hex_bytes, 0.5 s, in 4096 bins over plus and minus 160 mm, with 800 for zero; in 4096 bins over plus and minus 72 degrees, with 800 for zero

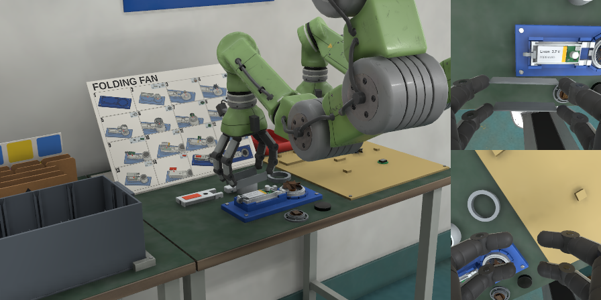R 206 432 1398, -1 100 0, 100 1 5, 23, tips 18 -20 131, 18 19 131, -18 20 131, -18 -19 130. L 33 432 1177, 4 100 6, 84 -7 53, 75, tips 18 43 146, 18 -48 146, -18 -46 146, -18 46 146. Base. Camera 1327, -1 31 95, 100 3 0

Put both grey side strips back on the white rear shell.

8058047FB800800800D0980080080080080080080080080080080080080CAF0A877EE804805850800800800800800800800800800800800800800800800
